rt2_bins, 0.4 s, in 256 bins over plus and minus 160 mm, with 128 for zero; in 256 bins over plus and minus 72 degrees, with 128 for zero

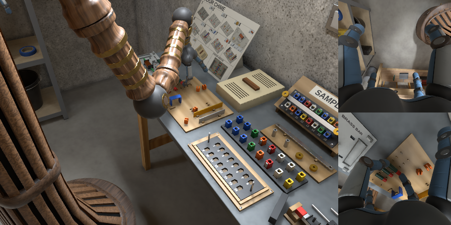R 603 -214 48, 0 0 -100, -44 -90 0, 46, tips 0 -33 179, 133 0 168, 0 32 179, -132 0 168. L 293 654 277, 0 0 -100, 39 -92 0, 195, tips 0 110 179, 110 0 179, 0 -110 179, -110 0 179. Base. Camera -300 -780 788, 61 43 -66, 57 -82 0

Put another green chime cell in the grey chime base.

0 127 152 144 128 128 158 215 128 128 128 128 128 128 128 128 128 128 128 128 128 128 128 128 128 128 0 128 128 128 128 128 128 128 128 128 128 128 128 128 128 128
